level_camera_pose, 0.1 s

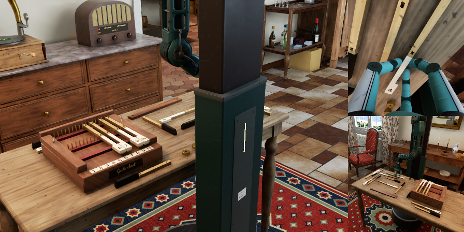R 168 664 1394, 0 100 0, 64 0 -77, 17, tips 0 -19 153, 12 7 153, -15 9 153. Base. Camera 680, -1 40 92, 100 3 0
R542666598500600500564500423017t500500500i500500500m500500500 B500500500

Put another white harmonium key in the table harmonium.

R542666598500600500564500423001t500505498i500500498m504498499
